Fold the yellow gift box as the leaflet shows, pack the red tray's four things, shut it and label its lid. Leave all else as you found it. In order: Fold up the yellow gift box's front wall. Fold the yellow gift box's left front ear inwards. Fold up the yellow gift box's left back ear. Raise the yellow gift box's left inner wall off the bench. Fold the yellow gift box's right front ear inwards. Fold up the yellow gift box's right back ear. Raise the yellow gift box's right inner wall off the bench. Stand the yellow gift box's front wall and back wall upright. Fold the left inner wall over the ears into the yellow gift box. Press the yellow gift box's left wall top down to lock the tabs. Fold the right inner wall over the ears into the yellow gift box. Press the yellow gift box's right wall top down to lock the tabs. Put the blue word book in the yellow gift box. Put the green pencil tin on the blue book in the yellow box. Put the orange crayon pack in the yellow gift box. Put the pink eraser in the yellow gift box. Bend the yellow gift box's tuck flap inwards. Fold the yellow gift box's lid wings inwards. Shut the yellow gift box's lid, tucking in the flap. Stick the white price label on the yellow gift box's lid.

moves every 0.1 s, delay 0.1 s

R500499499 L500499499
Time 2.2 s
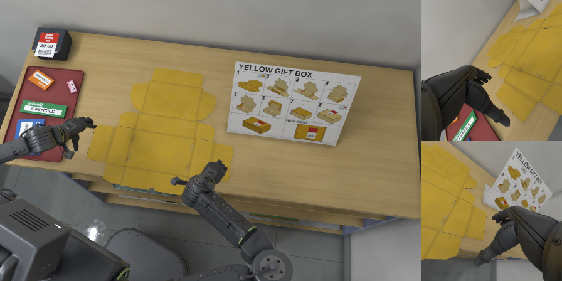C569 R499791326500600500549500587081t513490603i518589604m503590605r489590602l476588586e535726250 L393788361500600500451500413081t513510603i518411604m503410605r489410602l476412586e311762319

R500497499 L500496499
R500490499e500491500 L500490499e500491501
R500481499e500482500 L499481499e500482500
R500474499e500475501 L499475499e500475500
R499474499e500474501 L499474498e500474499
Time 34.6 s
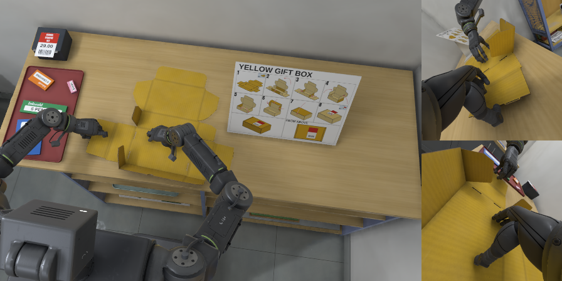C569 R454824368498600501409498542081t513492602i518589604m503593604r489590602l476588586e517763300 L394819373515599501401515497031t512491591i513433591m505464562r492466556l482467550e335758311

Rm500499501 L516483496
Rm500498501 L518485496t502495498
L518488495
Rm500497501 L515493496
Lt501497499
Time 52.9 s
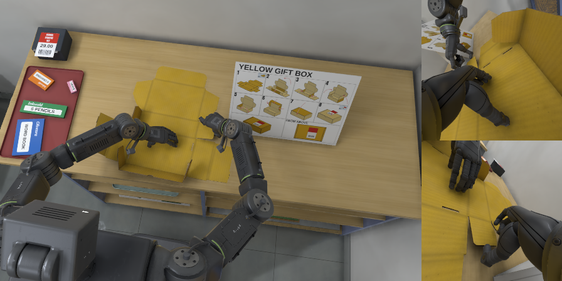C569 R499819382489599510427485566030t511510591i513568591m505536562r492534555l482533550e531758294 L455823367503600501400503495081t513510603i518411604m503411605r489410602l476413586e372766325

R488486502t503503499
Lm500499501
R497503500t503503499
R503510499
R505516499500500501500
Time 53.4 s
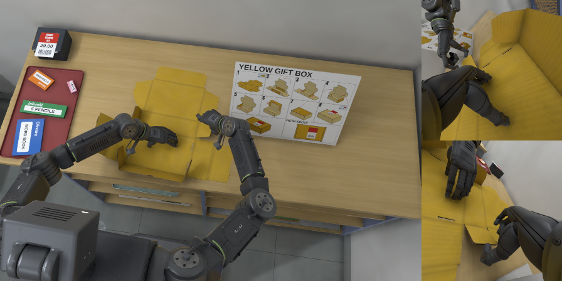C569 R498816382489599510427485566029t512511590i513568591m505536562r492534555l482533550e531757294 L455823366503600501400503495081t513510603i518411604m503411605r489410602l476413586e372766325

R506518499t503502499
R508513498
R510507498
R511510497
R511518497t502500500 Lm499499501
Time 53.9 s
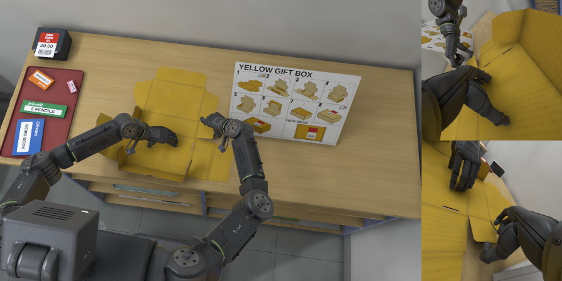C569 R501820381488599510426484566027t515513590i513568591m505536562r492534555l482533550e530759294 L455823367503600500400503495081t513510603i518411604m504410605r489410602l476413586e372766325

R505519498t499498501
R497514501t498498501
R488506503e494500506
R481501505 Lm499499500
R477490505501500501500
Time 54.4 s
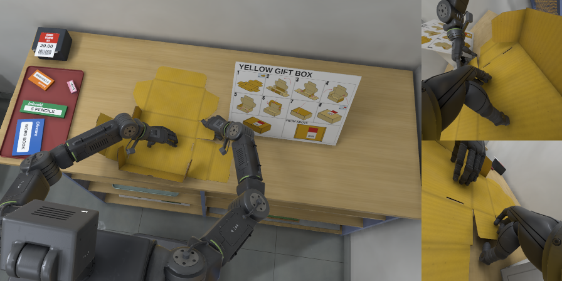C569 R501826381488599510427484566028t514511591i513568591m505536562r492534555l482533550e527761294 L455823367503600500400503495081t513509603i518411604m504410605r489410602l476413586e372766325

R476478505502500502500
R475470504504500504500
R472468505506500507500t499500500
R467473505507500509500
R463480507508500509500
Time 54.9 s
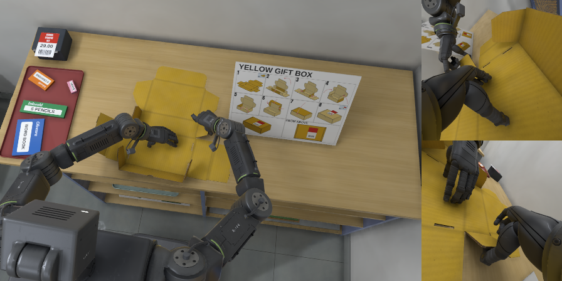C569 R491817384484597515428478565029t512511591i513568591m505536562r492534555l482533550e529759294 L455823367503600500400503495081t513509603i518411604m503410605r489410602l476413586e372766325

R460491507508500509500t500500499
R460502507508500508500
R463512507506500506500
R469520506503500504500t501500499
R476523505
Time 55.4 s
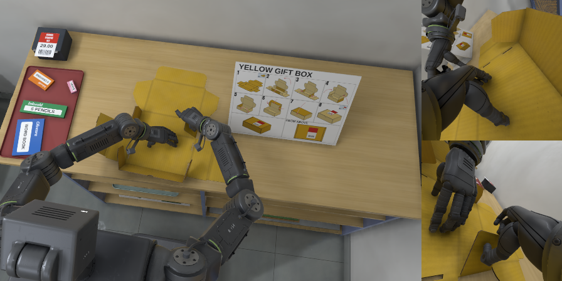C569 R475815387473593525431464562029t512511590i513568591m505536562r492534555l482533550e524764294 L455823367503600500400503495081t513509603i518411604m503410605r489410602l476413586e372766325

R484523503t501500500
R491517501 Lm499500502
R496508500
R503494499e508496500
R511482498t501499500
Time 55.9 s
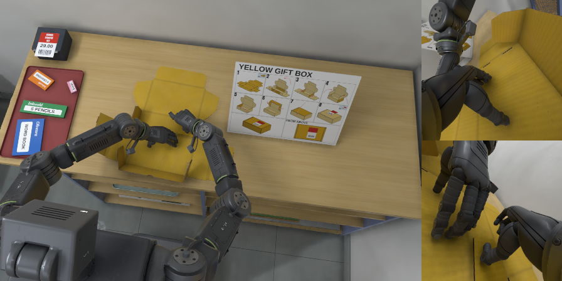C569 R469822388472593525431463562028t513511590i513568591m505536562r492534555l482533550e516767296 L455823367503600500400503495081t513509603i518411604m503410606r489410602l476413586e372766325

R519476496
R525476495 Lt501497501
R529480494
R533485493 Lm499500501
R534491491t499500500 Lm499500500
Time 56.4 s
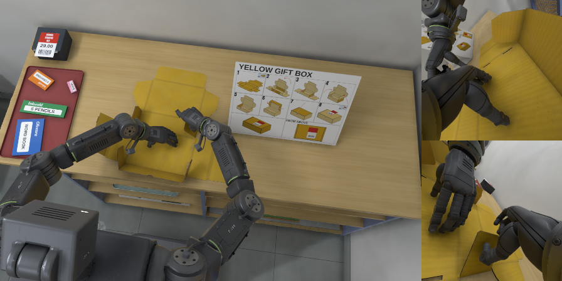C569 R477813386472593525431463562029t514511591i513568591m505536562r492534555l482533550e524764294 L455823367504600501400504495081t513509603i518411604m503410606r489410602l476413586e372766325

R536495488500498500500
R538494479500495500500
R541490470499493499500e529490476
R544492460497490497500
R545499454495489494500
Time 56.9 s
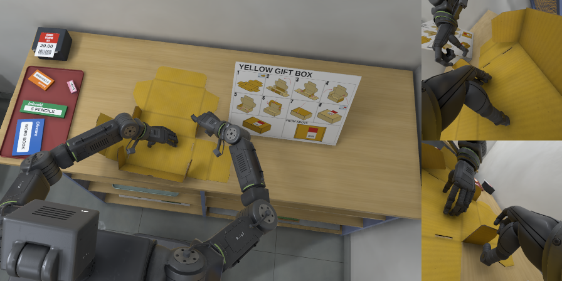C569 R493810379472593524428463559029t513511591i513568591m505536562r492534555l482533550e533762287 L455823367503600500400503495081t513509603i518411604m503410605r489410602l476413586e372766325

R545507451494488492500 Lt500497500
R543513450493488491500
R538519450494489491500
R533524451494490491500
R525525457495492492500
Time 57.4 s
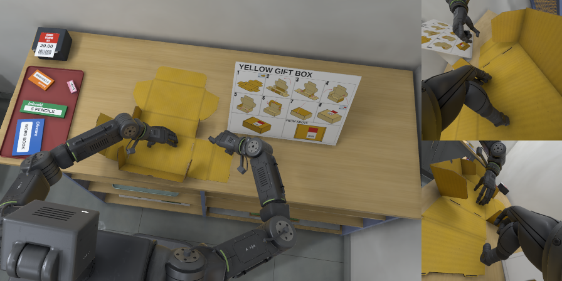C569 R510814359479597513416476549029t513511591i513568591m505536562r492534555l482533550e544757275 L455823367503600500400503495081t513509602i518411604m503410605r489410602l476413586e372766325

R519522465496493493500
R511515478 Lt501497501m500500501
hold
hold
R500501499499500500500
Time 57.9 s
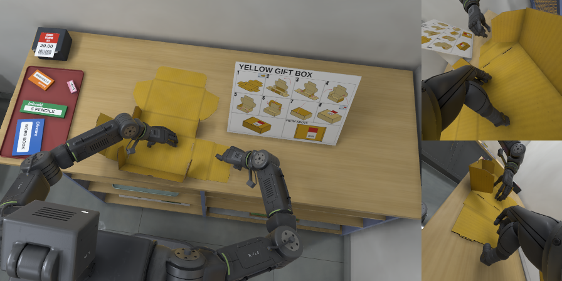C569 R516821347486599508411484543029t513511591i513568591m505536562r492534555l482533550e548755268 L455823367503600500400503495081t513510603i518411604m503411605r489410602l476413586e372766325

hold
hold
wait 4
R499505500 Lm499499502
R499511500e497502504
R499516500
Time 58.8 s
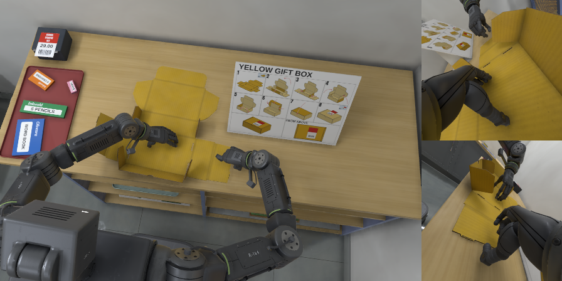C569 R516822347486599507411484543029t513511591i513568591m505536562r492534555l482533550e547756268 L455823367503600501400503495081t513509603i518411604m504410605r489410602l476413586e372766325

R499517501
R499513501
R498507501
R494502501 Lm499499500
R489502502
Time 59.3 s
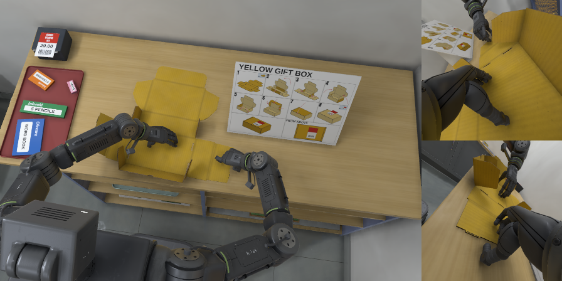C569 R516826347486599507411484544029t513511590i513568591m505536562r492534555l482533550e546757269 L455823367504600501400504495081t513509603i518411604m503410606r489410602l476413586e372766325

R489499503
R492496502t501500500
R495490501
R496484500
R495481501
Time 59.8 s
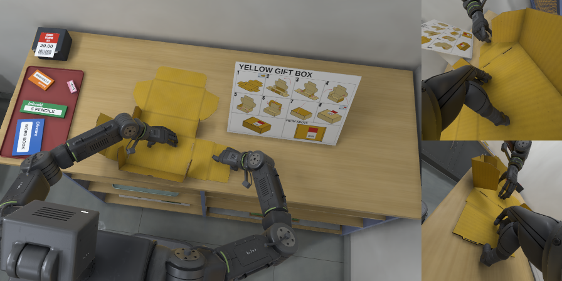C569 R513825348486599507411484544030t512510591i513568591m505536562r492534555l482533550e546757270 L455823367503600500400503495081t513510603i518411604m503410605r489410602l476413586e372766325

R493480501t501502499
R490481502
R488481502
R486482502t502503499
R484484503t502504499
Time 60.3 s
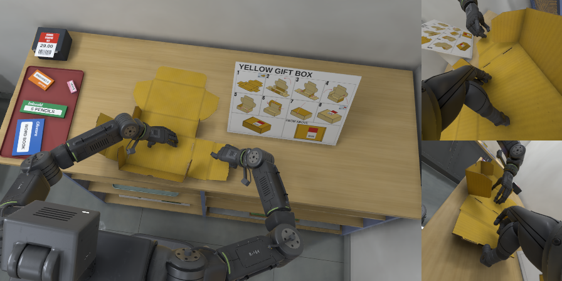C569 R512818348486599507411485543031t512509591i513568591m505536562r492534555l482533550e548754269 L455823367503600501400503495081t513510603i518411604m503411605r489410602l476413586e372766325

R483486503
R482488503
R485492502t501504499
R491498501 Lm500498501
R499505500
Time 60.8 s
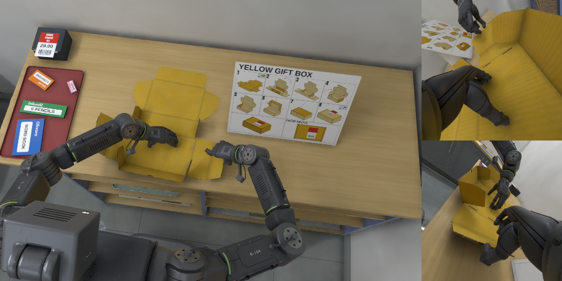C569 R507811349486599507411485543029t513511591i513568591m505536562r492534555l482533550e549752270 L455823366503600501400503495081t513510603i518411604m503411605r489410602l476413586e372766325

R506511498t501502499
R510516497 Lm500498500
R511519497t501501499
R510521497t501500500
R509520498
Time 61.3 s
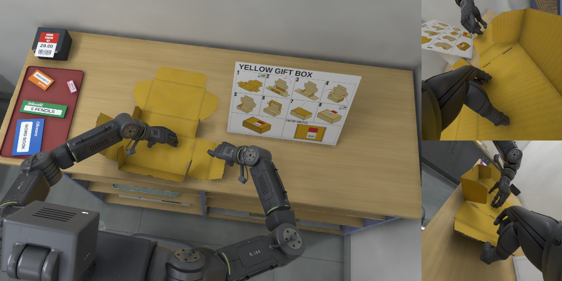C569 R510815348486599507411485543027t513513590i513568591m505536562r492534555l482533550e548754269 L455823367503600501400503495081t513510603i518411604m503411605r489410602l476413586e372766325

R509513498 Lm500497501
R511506497
R513512496 Lm499497501
R513522496t499499500
R505523498e494508504
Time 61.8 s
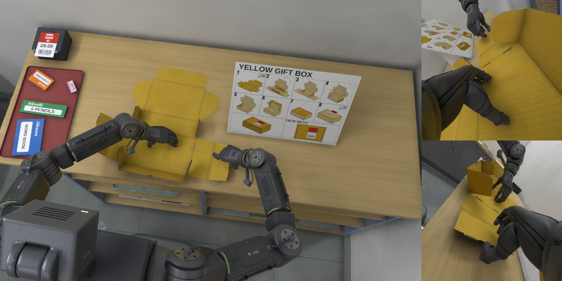C569 R515821347486599507411484543027t514513590i513568591m505536562r492534555l482533550e547756268 L455823367503600500400503495081t513509603i518411604m504410605r489410602l476413586e372766325

R497516501
R486507503
R480500505
R481490504501500501500 Lm499498500
R485480503502500503500
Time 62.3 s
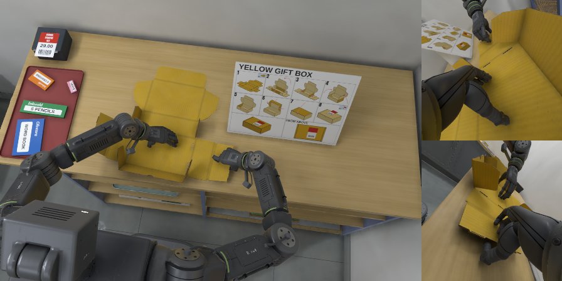C569 R513826348486599507411484543028t513512590i513568591m505536562r492534555l482533550e545758270 L455823367503600500400503495081t513509603i518411604m503410605r489410602l476413586e372766325

R488472502502500505500
R488468502503500506500
R485464503503500508500
R482462504504500509500
R477461505504500510500t500499500
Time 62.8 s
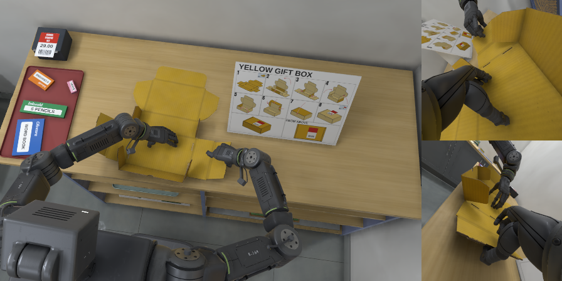C569 R506814349479597510413476543028t513511590i513568591m505536562r492534555l482533550e548755268 L455823367503600500400503495081t513509603i518411604m503410605r489410602l476413586e372766325

R472462506505500510500e503495500 Lm499498501
R467464506505500510500
R464466507505500510500
R462473507504500509500
R462480507504500508500t500501500
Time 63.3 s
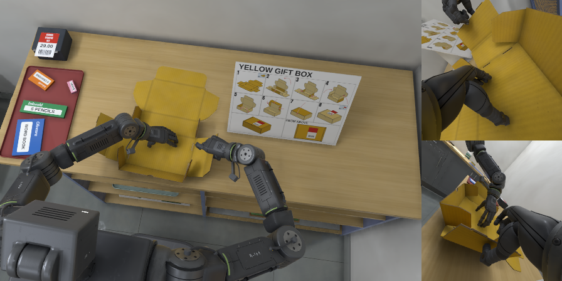C569 R495800352467593516416463541030t513510591i513568591m505536562r492534555l482533550e549754268 L455823367503600500400503495081t513509603i518411604m503410605r489410602l476413586e372766325

R464486507503500507500
R469490506503500506500
R478494504
R491498502
R508502499500500500500
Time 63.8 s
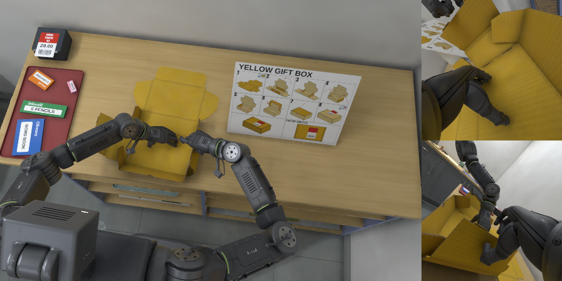C569 R481794355459589521420454539029t513511591i513568591m505536562r492534555l482533550e545757271 L455823367503600500400503495081t513509603i518411604m503410605r489410602l476413586e372766325

R523507495499500499500
R534510493499500498500e508493489
R538513492499500497500e509492488
R535515493499500497500
R531519494
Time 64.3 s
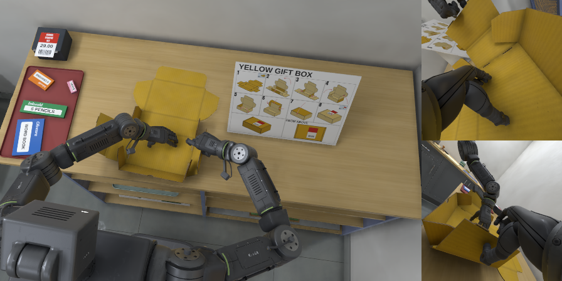C569 R489796353460589520420455539029t513511591i513568591m505536562r492534555l482533550e547755268 L455823367503600500400503495081t513509603i518411604m503410605r489410602l476413586e372766325

R527522494498500498500
R525522495498500498500
R523517498498502497500
R519509502498505496500 Lm500499501
R514496510496510494500
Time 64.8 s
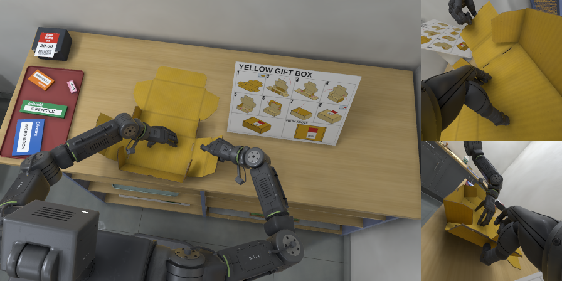C569 R501804350463591518419458540029t513511591i513568591m505536562r492534555l482533550e548756265 L455823367503600500400503495081t513509603i518411604m503410605r489410602l476413586e372766325

R510485517495515492500
R507476522493519491500
R504474524492520492500
R500477522491520496500
R496484519489519502500
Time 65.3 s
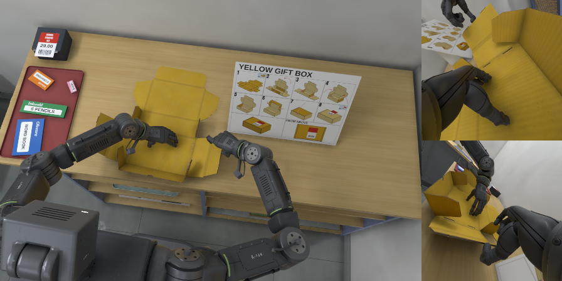C569 R506798358477596516426472561029t513511591i513568591m505536562r492534555l482533550e551749268 L455823367503600501400503495081t513509603i518411604m504410605r489410602l476413586e372766325

R493490516487519506500 Lm499499500
R492494514486518509500
R491496513485518510500e496497515
R491496512485517510500
R490496512485517510500
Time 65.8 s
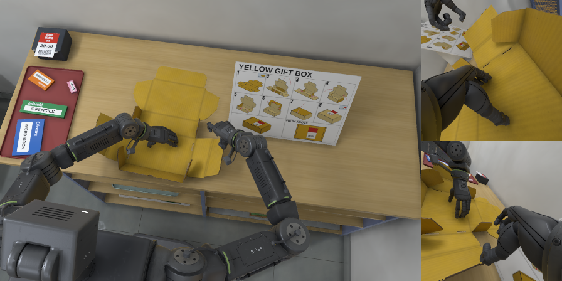C569 R503795364471596505447480582029t513511591i513568591m505536562r492534555l482533550e550747274 L455823367503600500400503495081t513509603i518411604m503410605r489410602l476413586e372766325

R490497512485517510500 Lt500497500
R491497512486517510500
R491496512486517510500
R491497512486517510500 Lt500496501m500499501
R492497512485517510500
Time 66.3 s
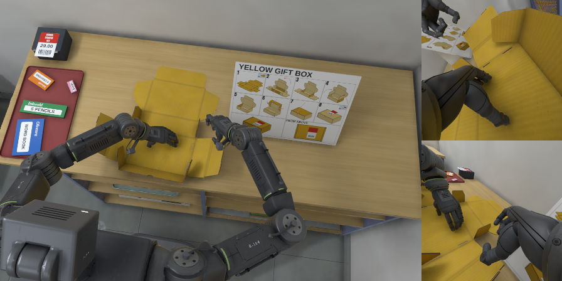C569 R500793368459591495468491594029t513511591i513568591m505536562r492534555l482533550e548747278 L455823367503600500400503495081t513509602i518411604m503410605r489410602l476413586e372766325

R491497512485517510500
R492497511486516509500
R494498508490512506500 Lm499499502
hold
hold
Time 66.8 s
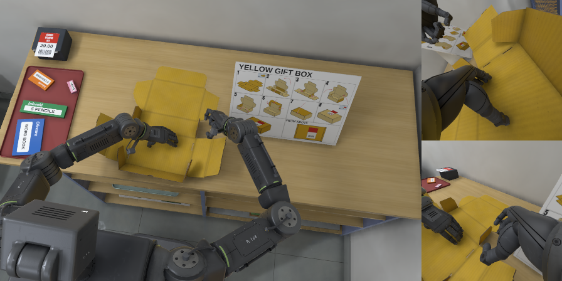C569 R496792372445582488491508599029t513511591i513568591m505536562r492534555l482533550e546747284 L455823367503600500400503495081t513509603i518411604m503410605r489410602l476413586e372766325

Lt500497501
R500500500
hold
R499499501498502502500 Lm499499500
R496499505494507505500
R494498508490512507500
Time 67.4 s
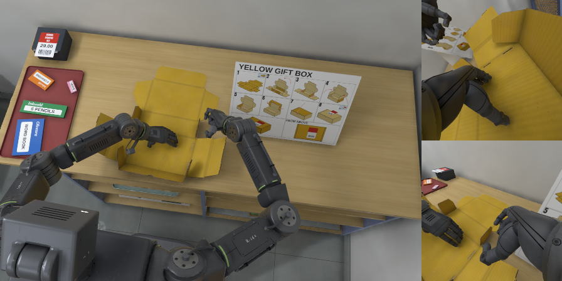C569 R495791373442581488495511599029t513511591i513568591m505536562r492534555l482533550e545748284 L455823367503600501400503495081t513509603i518411604m503410606r489410602l476413586e372766325

R491498511487515509500
R491497511486516509500 Lm500499500
R491497511486516510500
R492498510487515509500 Lt501497500
R493498508489513508500
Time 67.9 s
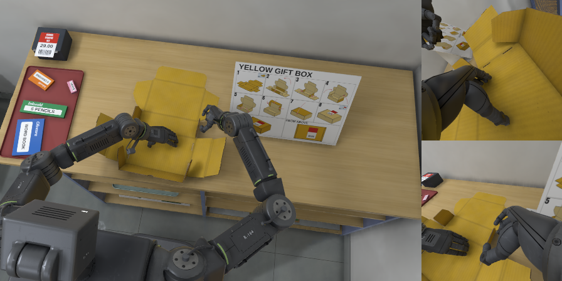C569 R492790377431571487511528595029t513511591i513568591m505536562r492534555l482533550e543748288 L455823367503600500400503495081t513509603i518411604m503410605r489410602l476413586e372766325

R495498506492510505500
R497499503495506503500
hold
Lm499500502
R500500500
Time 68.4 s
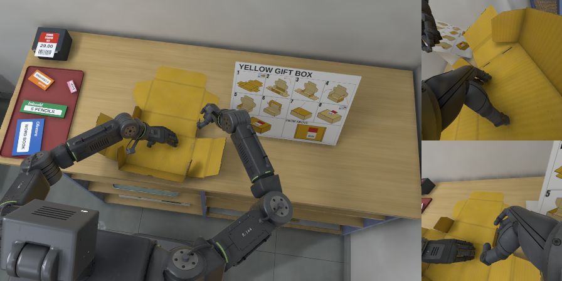C569 R490789379425566489520537591029t513511591i513568591m505536562r492534555l482533550e541748290 L455823367503600500400503495081t513509602i518411604m504410605r489410602l476413586e372766325

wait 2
Lt500498501
Rt501497503i500506502m500501504r500500501 Lm499501501
Rt501486509i500519505m499509519r499501512l500499504
Rt501474508i503533501m498538534r497520535l499506525
Rt499466499i505532497m498566526r497556538l495534538
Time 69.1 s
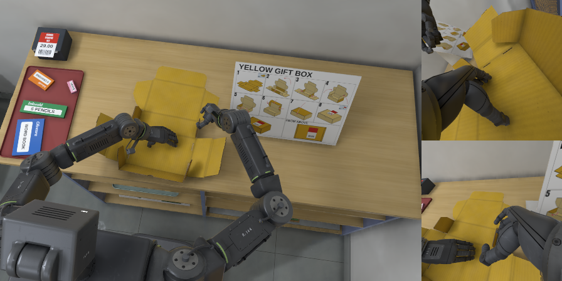C569 R490789379425566489520537591045t514503597i513580596m504540575r491533563l482532553e541748290 L455823367503600501400503495081t513509603i518411604m503411606r489410602l476413586e372766325

Rt499471491m499565508r498569521l490566521
Ri503511496r500555500l492566495 Lm499500500
Ri501505497r501529491l497538485
Rt500498497r501513493l501512490
Ri500501499l501505494
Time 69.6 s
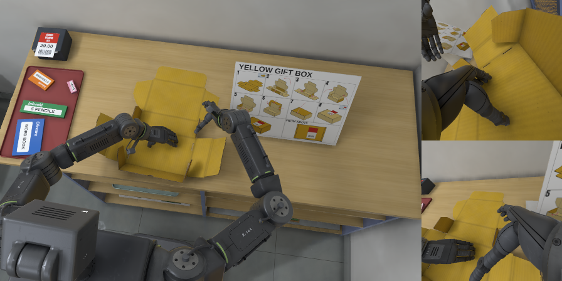C569 R490789379425566489520537591081t513470591i518609590m503610592r489605591l473600575e541748290 L455823367503600500400503495081t513509603i518411604m503411605r489410602l476413586e372766325

Rt499500499
R498504501t500504503i500496504m500495504r500496504l501499501 L499502499t500488503i500504501m500506501r500504500l500504502
R495514502t500505503i500497502m500498501r500495504 L499490499t500483502i500510501m500511501r500510500l501508504
R491525504t500500501i500499501m500499501r500499501 L498478497499497501500t500482502i500513501m500513501r500512500l501510505
R488532504t500502503i500499501m500499501r500498501e487511507 L498470493497491499500i500511500m500512500r500512500l500512503
